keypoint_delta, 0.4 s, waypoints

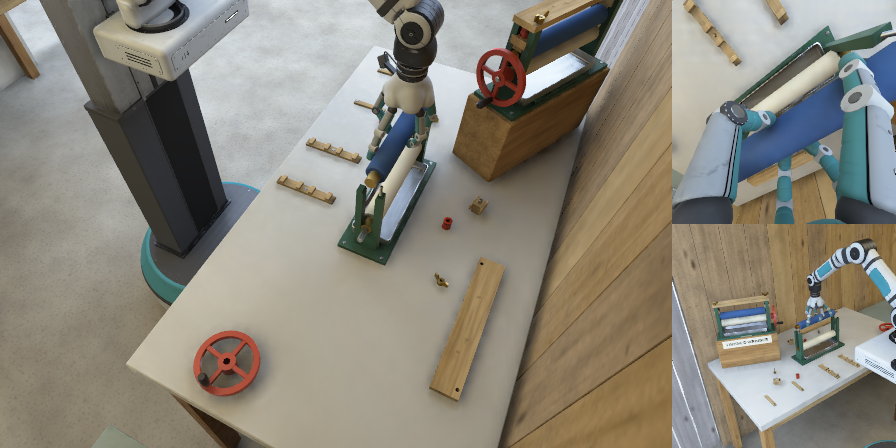R 143 686 751, 0 100 0, 89 0 -45, 44, tips 0 -29 145, 94 -32 143, 17 25 145, -17 25 145, -92 -31 143. Base. Camera 928, 0 80 59, 100 0 0

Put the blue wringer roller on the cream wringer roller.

R499556501514500492487500506t500521489i497503502m492479490r508481490l504503502 B500500500
